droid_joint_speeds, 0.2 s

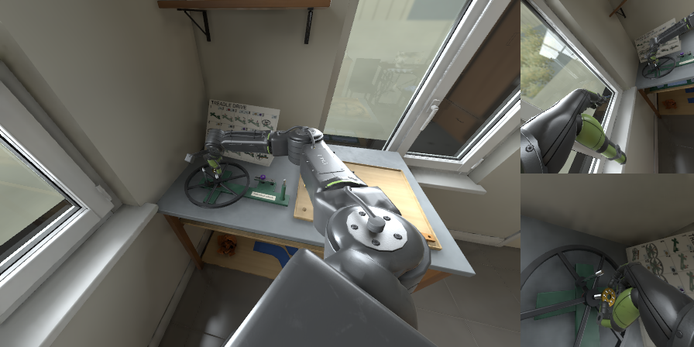R joints 77 49 -87 74 58 -59 42, 615 -361 101, -9 -9 -99, 98 -17 -8, 17, tips 17 25 107, 17 68 108, 6 45 64, -10 43 58, -21 41 52. L joints 115 84 -31 130 -54 102 -142, 207 271 499, 24 -11 -97, -87 43 -26, 96, tips 15 12 123, 21 -106 124, 4 -106 125, -13 -107 122, -28 -104 102. Torso joints 401. Base. Head -48 42. Camera 78 -62 616, 50 -55 -67, -74 -67 0

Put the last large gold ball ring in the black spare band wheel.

[0.03, -0.15, -0.02, -0.14, 0.05, -0.14, -0.08, 0.99, 0.000, 0.000, 0.000, 0.000, 0.000, 0.000, 0.000, 0.000, 0.000, 0.000, 0.000, 0.000, 0.000, 0.000, 0.000, 0.00, 0.00, 0.00, 0.00, 0.00, 0.00, 0.00, 0.00, 0.000, 0.000, 0.000, 0.000, 0.000, 0.000, 0.000, 0.000, 0.000, 0.000, 0.000, 0.000, 0.000, 0.000, 0.000, 0.000, 0.000, 0.000, 0.00, 0.00, 0.00]
